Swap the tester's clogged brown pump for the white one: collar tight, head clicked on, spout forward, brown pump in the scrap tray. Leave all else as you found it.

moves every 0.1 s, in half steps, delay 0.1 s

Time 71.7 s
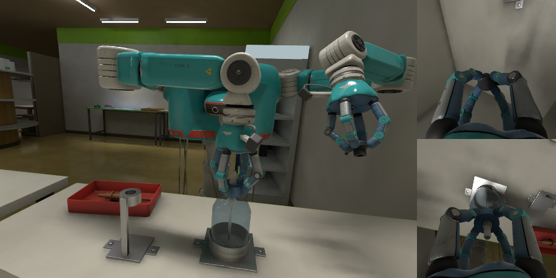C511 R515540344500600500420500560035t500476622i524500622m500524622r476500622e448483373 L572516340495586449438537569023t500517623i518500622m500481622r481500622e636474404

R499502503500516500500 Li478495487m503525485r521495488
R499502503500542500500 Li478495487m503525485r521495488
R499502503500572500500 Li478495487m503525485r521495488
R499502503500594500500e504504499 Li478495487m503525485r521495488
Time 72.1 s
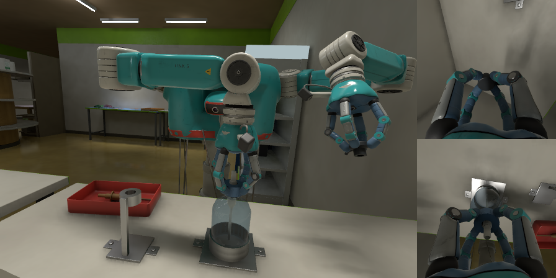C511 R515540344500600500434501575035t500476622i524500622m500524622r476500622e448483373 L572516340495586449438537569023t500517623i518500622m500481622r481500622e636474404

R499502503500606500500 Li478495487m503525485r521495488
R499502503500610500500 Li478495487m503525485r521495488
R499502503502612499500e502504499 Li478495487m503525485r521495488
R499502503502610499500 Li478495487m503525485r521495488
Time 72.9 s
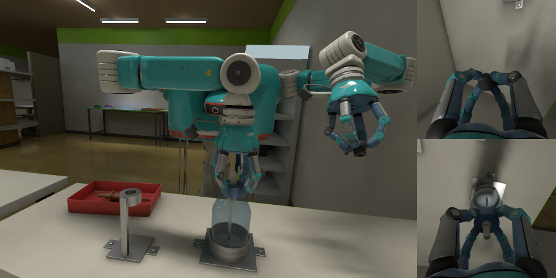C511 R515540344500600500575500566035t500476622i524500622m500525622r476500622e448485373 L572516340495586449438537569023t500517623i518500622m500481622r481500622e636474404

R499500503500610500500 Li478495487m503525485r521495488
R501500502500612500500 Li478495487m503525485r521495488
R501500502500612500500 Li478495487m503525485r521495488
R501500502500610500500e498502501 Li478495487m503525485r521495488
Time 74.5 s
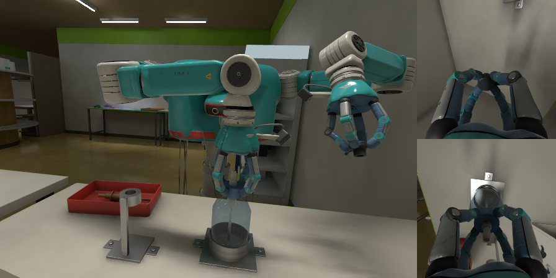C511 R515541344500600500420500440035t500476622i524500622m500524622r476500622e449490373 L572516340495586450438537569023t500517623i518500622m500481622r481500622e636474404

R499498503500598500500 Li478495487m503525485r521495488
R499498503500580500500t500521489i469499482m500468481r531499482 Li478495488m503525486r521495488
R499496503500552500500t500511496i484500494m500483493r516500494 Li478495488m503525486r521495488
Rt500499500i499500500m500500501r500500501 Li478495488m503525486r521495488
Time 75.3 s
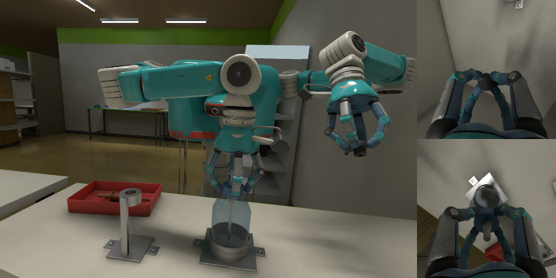C511 R515541344500600500400500501041t500473622i527500622m500527623r473500623e449492374 L572516340495586449438537569023t500517623i518500622m500481622r481500622e636474404

R498496501499428498500t500499500 Li478495488m503525486r521495488
R498496501499406498500t500498501i502500501m500502501r498500501e495486498 Li478495487m503525485r521495488
R501496502500394500500t500498501i502500501m500502501r497500501 Li478495487m503525485r521495488
R501496502498390501500t500498501i503500501m500502501 Li478495488m503525486r521495488
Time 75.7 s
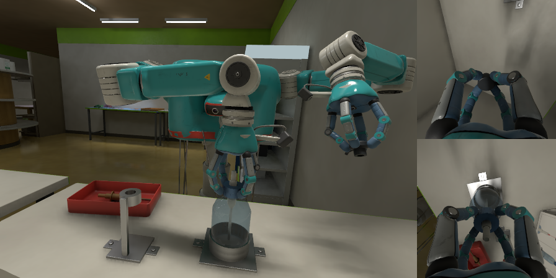C511 R515541344500600500415500447045t500471622i529500622m500529622r472500622e448491374 L572516340495586449438537569023t500517623i518500622m500481622r481500622e636474404

R501498502500390500500 Li478495488m503525486r521495488
R499498503500390500500t500499500r498500500 Li478495488m503525486r521495488
R499498503500390500500t500499500m500501500 Li478495488m503525486r521495488
R501496502500390500500e499486498 Li478495488m503525486r521495488
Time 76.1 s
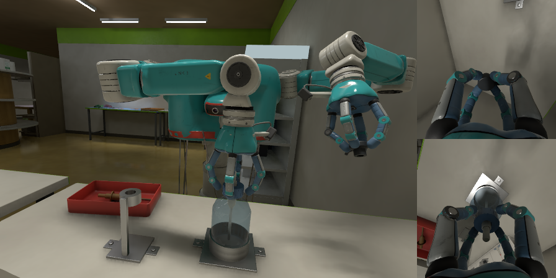C511 R515541345500600500480500402048t500469623i531500623m500531623r469500623e449489373 L572516340495586450438537569023t500517623i518500622m500481622r481500622e636474404

R500496500500390500500 Li478495487m503525485r521495488
R500496500500390500500 Li478495487m503525485r521495488
R499498503500390500500 Li478495488m503525486r521495488
R499498503500390500500 Li478495488m503525486r521495488
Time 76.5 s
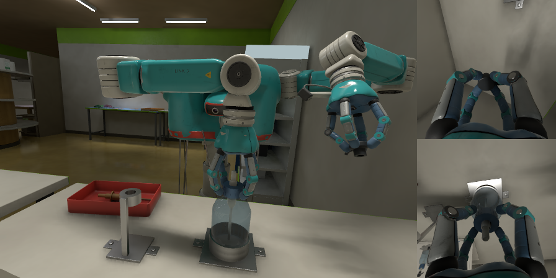C511 R515541344500600500558500418049t500469623i531500623m500531623r468500623e448487373 L572516340495586450438537569023t500517623i518500622m500481622r481500622e636474404

R499496503500392500500 Li478495488m503525486r521495488
R501496502500390500500e497486499 Li478495487m503525485r521495488
R501496502500390500500 Li478495487m503525485r521495488
R501498502500390500500 Li478495488m503525486r521495488
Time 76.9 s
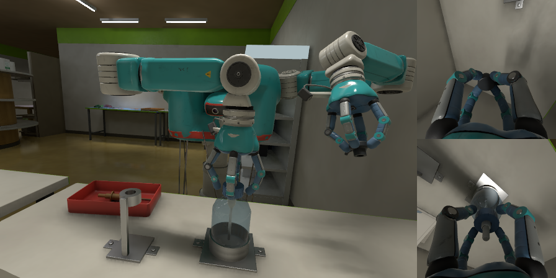C511 R515541344500600500599500485049t500469623i531500623m500531623r468500623e448486373 L572516340495586450438537569023t500517623i518500622m500481622r481500622e636474404

R501498502500402500500 Li478495488m503525486r521495488
R501498502500418500500m500499500 Li478495488m503525486r521495488
R499496503500444500500t500504500i496500500m500495500r504500500 Li478495487m503525485r521495488
R499496503500468500500 Li478495487m503525485r521495488
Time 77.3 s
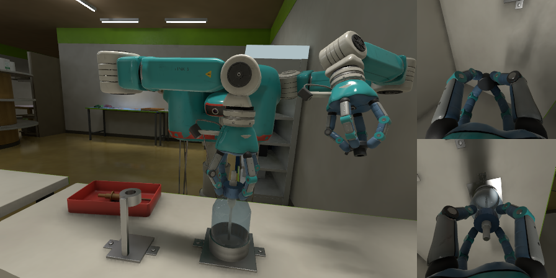C511 R515541344500600500587500550049t500469623i531500623m500531623r469500623e448485373 L572516340495586449438537569023t500517623i518500622m500481622r481500622e636474404

R499496503500484500500t500504500i496500500m500495500r504500500 Li478495488m503525486r521495488
R501498502500492500500t500504500i496500500m500495500r504500500 Li478495488m503525486r521495488
Rt500504500i496500500r504500500 Li478495488m503525486r521495488
Rt500499500i498500500m500499500r502500500 Li478495487m503525485r521495488
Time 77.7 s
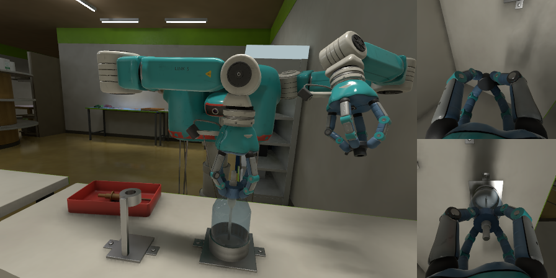C511 R515541344500600500581500559039t500474623i526500623m500526623r473500623e448485373 L572516340495586449438537569023t500517623i518500622m500481622r481500622e636474404

R501496502500502500500t500511496i484500494m500483493r516500494 Li478495487m503525485r521495488
Rt500521489i472500484m500470483r529500484 Li478495488m503525486r521495488
Rt500524487i468500480m500467479r532500480 Li478495488m503525486r521495488
Rt500521489i471500483m500470482r529500483 Li478495487m503525485r521495488
Rt500520490i473500485m500471484r527500485 Li478495487m503525485r521495488
Li478495488m503525486r521495488
Li478495488m503525486r521495488
Rm500472484 Li478495487m503525485r521495488
R501492502 Li478495487m503525485r521495488
Li478495487m503525485r521495488
Li478495488m503525486r521495488
Li478495488m503525486r521495488
R501492502497506499500 Li478495487m503525485r521495488
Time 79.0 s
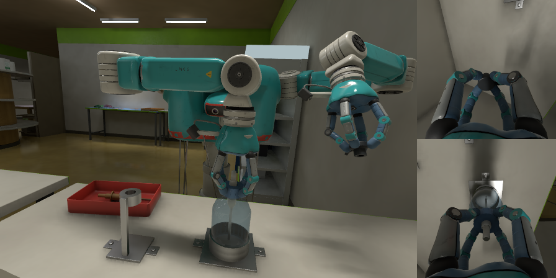C511 R515541344500600501581500559034t500476622i524500622m500524622r476500622e449485373 L572516340495586450438537569023t500517623i518500622m500481622r481500622e636474404

R501494502497528499500 Li478495487m503525485r521495488
R501494502500554500500 Li478495487m503525485r521495488
R501494502500578500500e498494501 Li478495488m503525486r521495488
R501494502500594500500 Li478495488m503525486r521495488
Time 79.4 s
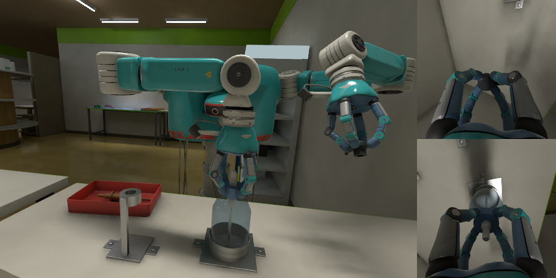C511 R515541344500600500591500541034t500476622i524500622m500524622r476500622e448486373 L572516340495586450438537569023t500517623i518500622m500481622r481500622e636474404

R499494503500600500500 Li478495487m503525485r521495488
R499494503500602500500 Li478495487m503525485r521495488
R499494503500604500500 Li478495487m503525485r521495488
R499494503500604500500 Li478495488m503525486r521495488
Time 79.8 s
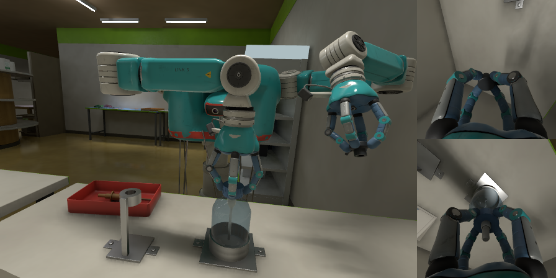C511 R515541344500600500596500471034t500476622i524500622m500524622r476500622e448486373 L572516340495586450438537569023t500517623i518500622m500481622r481500622e636474404

R499494503500602500500 Li478495488m503525486r521495488
R499494503500602500500 Li478495487m503525485r521495488
R499494503500604500500e500500500 Li478495487m503525485r521495488
R499494503500604500500 Li478495487m502525485r521495488
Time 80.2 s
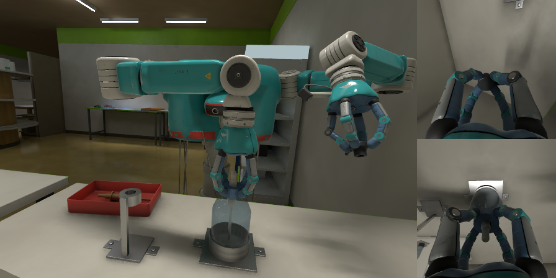C511 R515541344500600500550500414034t500476622i524500622m500524622r476500622e448488373 L572516340495586450438537569023t500517623i518500622m500481622r481500622e636474404

R499494503500602500500 Li478495488m502525486r521495488
R499494503500602500500 Li478495488m502525486r521495488
R499494503500604500500 Li478495487m502525485r521495488
R499494503500604500500e500502500 Li478495487m502525485r521495488
